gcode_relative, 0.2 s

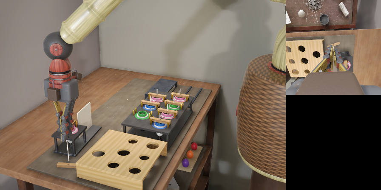R 673 406 137, 0 5 -100, 100 0 0, 1. Base. Camera 89 1158 687, 36 -84 -41, -92 -39 0

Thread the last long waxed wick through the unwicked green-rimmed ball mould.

G91 G1 X0.9 Y-5.9 Z27.8 A0.0 B0.0 C0.0 S0.1
